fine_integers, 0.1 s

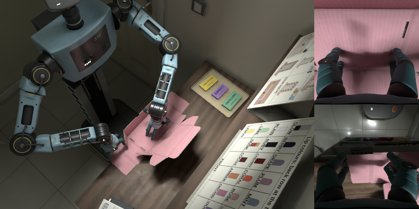R 360 -205 881, 8 5 -100, -2 100 5, 89, tips 19 -53 132, 19 53 131, -19 52 132, -19 -53 131. L 445 35 854, 0 0 -100, -1 100 0, 112, tips 19 66 131, 19 -66 131, -19 -66 131, -19 66 131. Base. Camera 804 -363 2151, -31 34 -89, 76 65 -1
36014,-20484,88124,-243,30616,756,8942,1863,-5269,13158,1857,5293,13143,-1857,5240,13153,-1857,-5282,13113,44549,3540,85440,86,-31412,4,11170,1859,6621,13099,1857,-6594,13108,-1857,-6576,13089,-1857,6614,13098,0,0,0

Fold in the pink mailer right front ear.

38107,-18561,88361,-231,30704,897,8978,1827,-5213,13154,1857,5319,13140,-1857,5356,13050,-1857,-5313,13108,44464,3711,84657,22,-31405,-79,10061,1854,6399,13169,1857,-6038,13396,-1857,-6120,13223,-1857,6035,13297,-6,3,1
